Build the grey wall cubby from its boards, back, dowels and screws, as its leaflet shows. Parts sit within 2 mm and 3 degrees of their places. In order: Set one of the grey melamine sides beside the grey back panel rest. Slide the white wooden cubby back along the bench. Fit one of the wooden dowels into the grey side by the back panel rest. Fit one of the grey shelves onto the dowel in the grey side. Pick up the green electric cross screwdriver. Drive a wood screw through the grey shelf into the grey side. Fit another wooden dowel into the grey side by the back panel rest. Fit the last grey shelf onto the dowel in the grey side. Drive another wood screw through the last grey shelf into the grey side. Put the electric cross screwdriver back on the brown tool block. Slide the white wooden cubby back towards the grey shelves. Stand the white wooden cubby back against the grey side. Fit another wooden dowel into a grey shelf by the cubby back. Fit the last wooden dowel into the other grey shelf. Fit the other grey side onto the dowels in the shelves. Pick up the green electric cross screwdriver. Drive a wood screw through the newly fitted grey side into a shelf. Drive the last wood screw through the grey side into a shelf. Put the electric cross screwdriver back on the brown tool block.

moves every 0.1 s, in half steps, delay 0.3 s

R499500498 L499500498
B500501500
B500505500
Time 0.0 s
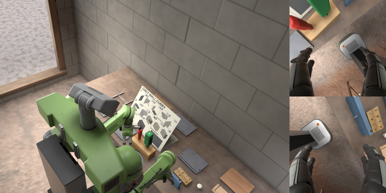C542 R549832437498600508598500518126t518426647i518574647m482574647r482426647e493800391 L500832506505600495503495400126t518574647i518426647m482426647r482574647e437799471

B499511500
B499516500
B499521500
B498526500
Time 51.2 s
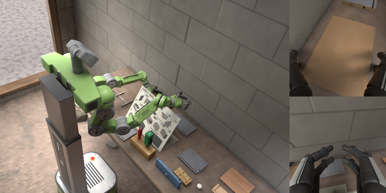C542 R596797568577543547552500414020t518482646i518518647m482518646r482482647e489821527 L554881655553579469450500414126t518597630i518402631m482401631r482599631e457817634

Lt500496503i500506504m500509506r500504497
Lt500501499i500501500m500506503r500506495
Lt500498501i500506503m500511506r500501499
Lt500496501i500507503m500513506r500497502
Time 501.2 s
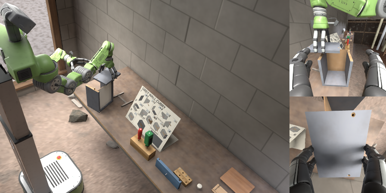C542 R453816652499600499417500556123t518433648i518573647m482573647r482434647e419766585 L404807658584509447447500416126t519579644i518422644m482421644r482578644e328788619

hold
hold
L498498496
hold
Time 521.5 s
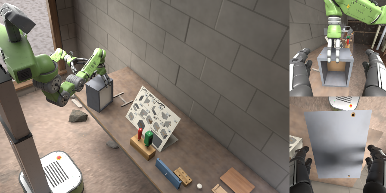C542 R440824641500600499417500556126t518419643i518582642m482582642r482420643e409774571 L405807658584509447446500416126t519579644i518422644m482421644r482578644e329788619

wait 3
R500472497t500505503i500494503m500495503r500506503 Lt500494503i500504503m500506503r500496503
R500446497t500511504i500488504m500490504r500512503 Lt500488503i500510503m500512503r500491503
R510430498501508498500t500511503i500488503m500489504r500512503 Lt500488502i500512502m500513502r500489502
R524424497501518496500t500508501i500490501m500490502r500510501 Lt500492500i500511501m500511500r500489501
R548418494505538491500i500490500m500489500r500510500 Li500511500m500511500r500488500
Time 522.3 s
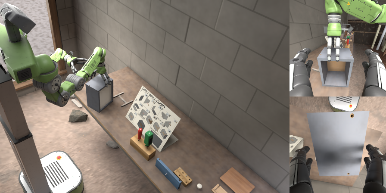C542 R440820641500600499417500556126t518422644i518578644m482579644r482422644e409773572 L405807658584509447446500416126t519576646i518423645m482424645r482577645e329788619

R570418490508558488500t500502500i500488500m500488500r500512500 Lt500498500i500511500m500511500r500489500
R585420484512570486500t500504500i500488500m500488500r500512500e531462504 Lt500493500i500511500m500511500r500489500
R589426477515576486500t500509500i500488500m500488500r500513500 Lt500491500i500511500m500511500r500489500
R590434467516580488500t500510500i500488500m500488500r500513500 Lt500491500i500511500m500511500r500489500
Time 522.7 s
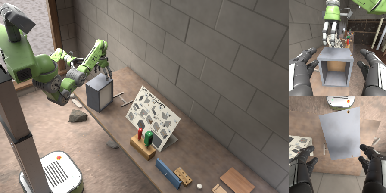C542 R447804641505600502431502572115t518432646i518563646m482564647r482437646e411763573 L405807658584509447446500416111t519565647i518438647m482440647r482561647e329788619

R586440459518580492500t500510500i500488500m500488500r500512500 Lt500492500i500511500m500511500r500489500
R583450450521582494500t500509500i500488500m500488500r500512500 Lt500492500i500511500m500511500r500489500
R583458442524584494500t500509500i500488500m500488500r500512500 Lt500491500i500505500m500505500r500495500
R578468432525584495500t500510500i500488500m500488500r500512500 Lt500491500i500505500m500504500r500495500
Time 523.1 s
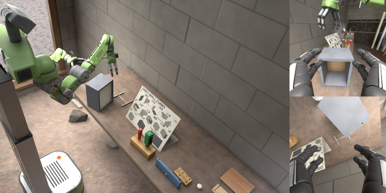C542 R468788636516599506483496598090t518442647i518549646m482550646r482453646e418755571 L405807658584509447446500416088t519555647i518452647m482453647r482548647e328788619

R573478426527582500500t500510500i500488500m500488500r500512500 L505498491502500501500t500490500i500504500r500496500
R565486419530582502500t500510500i500494500m500489500r500505500 L533494459506506508500t500499500i500506499m500506499r500494499
R559494414530580505500t500511500i500495500m500495500r500505500e512514450 L563490428511510515500t500486498i500526495m500525495r500474495
R552500410530578505500t500512500i500496500m500496500e509522450 L580488408512512516500t500496500i500501500m500500499r500499500e516494466
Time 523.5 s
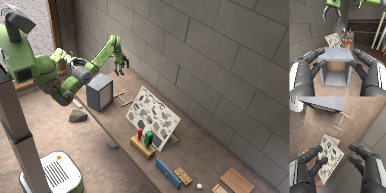C542 R486780623524596511544479587065t518454647i518535646m482536647r482466646e423751564 L405807658584509447446500416069t519545647i518460647m482461647r482540647e328788619

R546506410530576505500t500512500e504532450 L585490402511512515500i500495501m500494501r500505501e518488470
R539512409532572506500t500508498i500485496m500484496r500515496 L587494401511512512500i500487502e518494476
R532516411532568506500t500501500i500499500m500499500r500501500 L587498401511510509500
R524516415531566504500t500505499i500494499m500494499r500506499 L587502401509508508500t500501500
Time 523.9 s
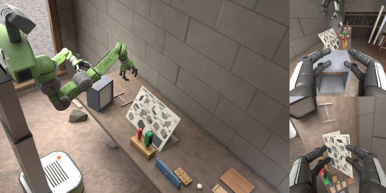C542 R499779605529594517585466540044t518468647i518528647m482528647r482472647e426754553 L419805642578521442440501420047t519535646i518472646m482472645r482528646e331788613

R518516418531564504500t500500501i500506502m500507502r500493502 L585506402509508505500
R512516423533560505500 L580512405507508504500r500501500
R508514427533556502500i500505501r500495501 L579516407506506502500
R505514433533550499500 L573520410506506502500
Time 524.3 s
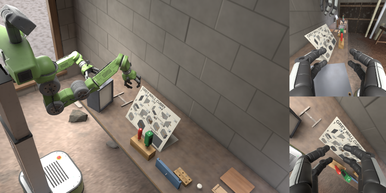C542 R506783586536590524593467484031t518474646i518522645m482522646r482478645e423761541 L439806621572531437434501425059t519537647i518463647m482463647r482537647e335787609

R502512440534546498500 L568524413507506504500
R498508448534544498500 L564526418508506507500
R494504452535540496500 L558526421506506508500
R492502461535534493500 L552526428505504510500
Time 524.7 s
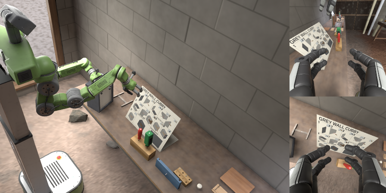C542 R509786571546584530578479441037t518473647i518526647m482526647r482474647e417769531 L456810601567536435429503429059t519538647i518462647m482462647r482538647e344788607

R491498468531528492500 L543526439506504511500
R492498482517516496500 L524516463
R495498496506506500500
L497500500500500500500
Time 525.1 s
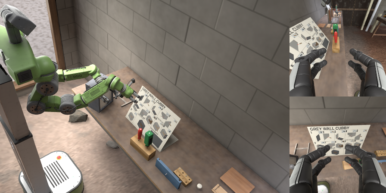C542 R508787561558573536556496418037t518473647i518526647m482527647r482474647e407777525 L469817584561543433426501433059t519538647i518462647m482462647r482538647e355786605

hold
hold
hold
R496498499 L496498502
